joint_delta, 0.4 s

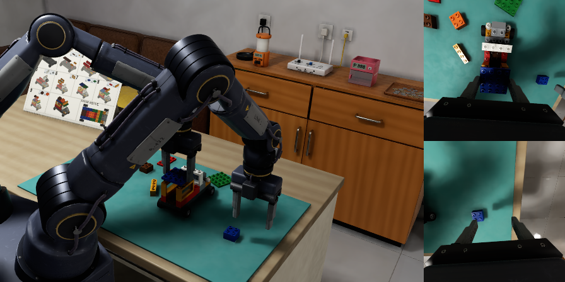R joints 32 28 12 99 -32 51 -5, 437 -392 83, 0 0 -100, 6 -100 0, 76. L joints -45 61 -2 69 -14 65 54, 449 -158 121, 0 0 -100, 6 -100 0, 63. Torso joints 521. Base. Camera -393 -779 719, 77 47 -43, 54 -84 5

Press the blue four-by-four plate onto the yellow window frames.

L502505499504499490500490 B500500500
